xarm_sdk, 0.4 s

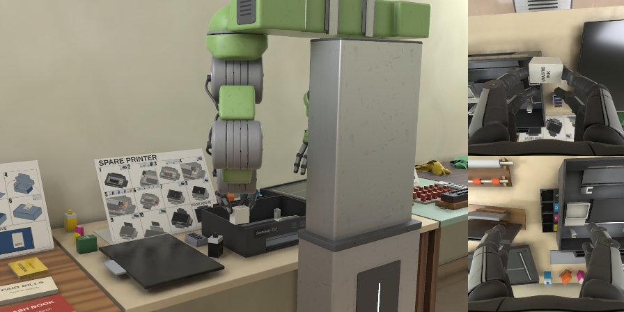R 466 -408 213, 0 0 -100, 0 100 0, 126, tips 18 -74 147, 18 74 147, -18 74 147, -18 -74 147. L 361 7 159, 0 0 -100, 8 100 0, 46, tips 19 30 147, 18 -32 147, -18 -23 146, -18 23 146. Base. Camera -845 832 567, 82 -55 -17, -56 -83 0
right.set_servo_cartesian([465.8, -408.2, 213.2, -180.0, -0.1, -180.0])
right.set_gripper_position(850)
right.move_thumb(18.4, -73.8, 146.7)
right.move_index(18.4, 73.7, 146.7)
right.move_middle(-18.4, 73.7, 146.7)
right.move_ring(-18.4, -73.7, 146.7)
left.set_servo_cartesian([361.0, 7.2, 158.8, 179.8, -0.2, 175.7])
left.set_gripper_position(309)
left.move_thumb(18.6, 30.1, 147.1)
left.move_index(18.4, -31.8, 147.0)
left.move_middle(-18.4, -23.0, 145.8)
left.move_ring(-18.4, 22.9, 145.9)
base.move(0.0, 0.0, 0.0)

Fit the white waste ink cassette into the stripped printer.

right.set_servo_cartesian([465.8, -408.3, 213.0, -180.0, -0.2, -180.0])
left.set_servo_cartesian([372.4, -6.6, 159.4, 179.7, -0.1, 157.4])
left.set_gripper_position(205)
left.move_thumb(18.6, 18.1, 144.2)
left.move_index(18.4, -15.1, 142.9)
left.move_middle(-18.4, -15.9, 143.3)
left.move_ring(-18.4, 15.4, 143.2)
base.move(0.1, -0.1, 0.0)
